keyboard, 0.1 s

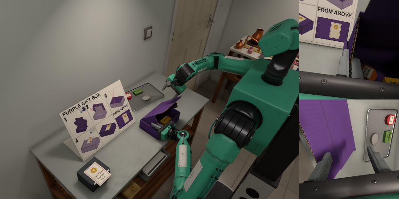R 185 826 1025, -29 93 24, -72 -38 59, 71. L 111 983 916, -76 18 63, 64 -1 77, 2. Base. Camera 1082, 6 65 76, 100 -9 0

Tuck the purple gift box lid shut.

L> x2
